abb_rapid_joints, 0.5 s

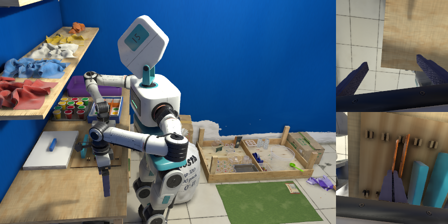R joints 92 29 -103 126 -96 79 22, 309 -83 41, -1 0 -100, 97 -25 -1, 2. L joints 130 73 -123 117 -78 90 -139, 380 350 162, 0 0 -100, 0 -100 0, 128. Torso joints 390. Base. Camera 462 1201 956, -35 -81 -47, -93 37 5
T_ROB_R: MoveAbsJ [91.5,29.4,-103.1,126.5,-95.8,79.4,22.0], vmax, fine, tool0;
T_ROB_R: g_MoveTo 1.8;
T_ROB_L: MoveAbsJ [129.8,72.6,-122.8,117.0,-77.6,90.0,-138.9], vmax, fine, tool0;
T_ROB_L: g_MoveTo 128.0;
Set_torso [390.3];
Set_base [0.0,0.0,0.0];

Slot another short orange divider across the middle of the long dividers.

T_ROB_R: MoveAbsJ [93.7,29.8,-100.7,127.2,-92.4,81.1,21.8], vmax, fine, tool0;
T_ROB_R: g_MoveTo 0.0;
